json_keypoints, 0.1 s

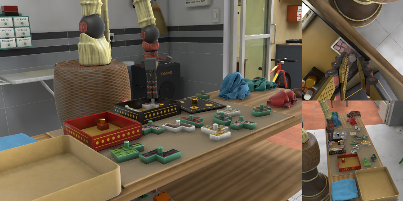R 366 -1 84, -5 10 -99, -37 92 11, 19. Base. Camera 1042 -1245 398, -47 85 -24, 88 47 -4
{"arm": {"points": [371.6, -13.4, 203.5, 373.2, -19.7, 82.0, 358.4, 16.7, 86.4]}, "base": [0.0, 0.0, 0.000]}

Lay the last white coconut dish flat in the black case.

{"arm": {"points": [381.2, -12.9, 226.3, 385.6, -22.5, 104.4, 365.9, 20.4, 109.6]}}
